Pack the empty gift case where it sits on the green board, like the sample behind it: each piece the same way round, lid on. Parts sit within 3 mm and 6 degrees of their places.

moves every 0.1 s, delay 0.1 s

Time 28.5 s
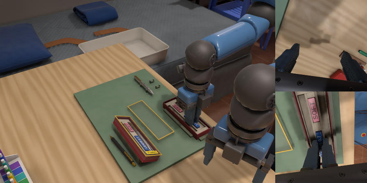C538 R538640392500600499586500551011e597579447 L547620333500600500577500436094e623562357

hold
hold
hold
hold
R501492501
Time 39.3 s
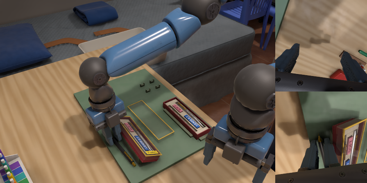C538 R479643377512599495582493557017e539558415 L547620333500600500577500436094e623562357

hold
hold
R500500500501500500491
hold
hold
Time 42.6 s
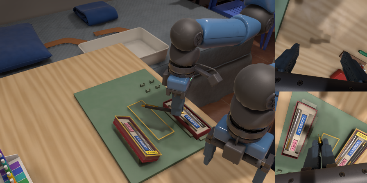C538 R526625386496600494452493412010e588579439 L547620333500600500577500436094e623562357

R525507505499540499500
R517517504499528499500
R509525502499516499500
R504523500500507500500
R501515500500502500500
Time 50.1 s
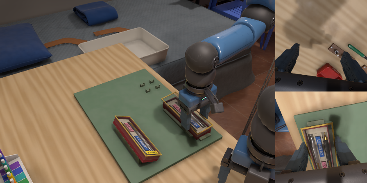C538 R539636388505600508414508449059e591579441 L552620320500600500584500445094e625562352

R501502503500501501500
R501503504
R501503504
R501502504
R501501503
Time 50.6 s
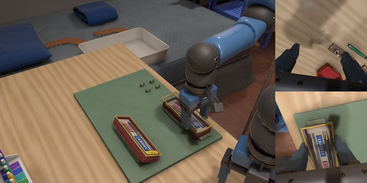C538 R539637389504600508414507450059e592579443 L552620320500600500584500445094e625562352

R501501502
R501500502
R501501502497500502500
R500503501495500504500
R500503500495500503500
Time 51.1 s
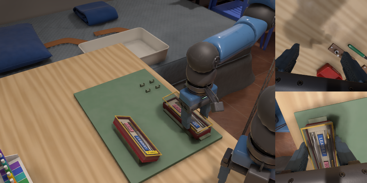C538 R540638390503600506414506450059e594579444 L552620320500600500584500445094e625562352

R501502500496500502500
R500503500
R500505499
R500505499
R500503500
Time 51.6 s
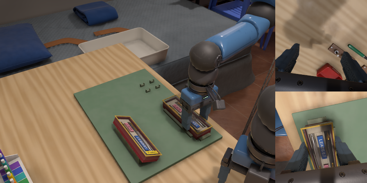C538 R540640390499600500414500449059e596579447 L552620320500600500584500445094e625562352

R500501500500500500513
hold
hold
hold
hold
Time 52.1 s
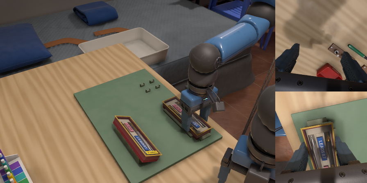C538 R540641390500600500414500449059e596579447 L552620320500600500584500445094e625562352

hold
hold
hold
R500491501
R500482500
R501472500
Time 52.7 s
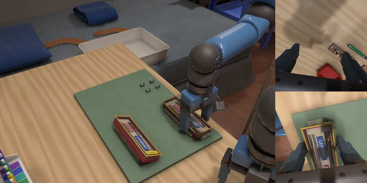C538 R540640390499600500414500449072e596579447 L552620320500600500584500445094e625562352

R501465499500500500522
R502462498
R502464497
R502474496
R502486496
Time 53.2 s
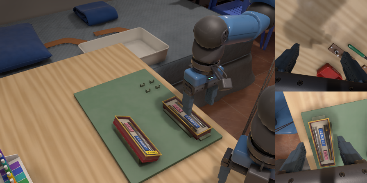C538 R540622389499600500414499449079e595579446 L552620320500600500584500445094e625562352

R502496497
R501501499
R500502500
R500501500
hold
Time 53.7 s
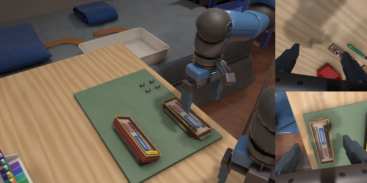C538 R541619388499600500414500450094e594579445 L552620320500600500584500445094e625562352

hold
hold
hold
hold
hold
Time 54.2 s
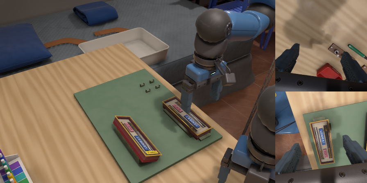C538 R541619388499600500414500450094e594579445 L552620320500600500584500445094e625562352

hold
hold
hold
hold
hold
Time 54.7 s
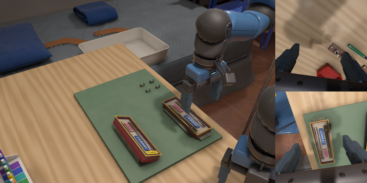C538 R541619388499600500414500450094e594579445 L552620320500600500584500445094e625562352

done
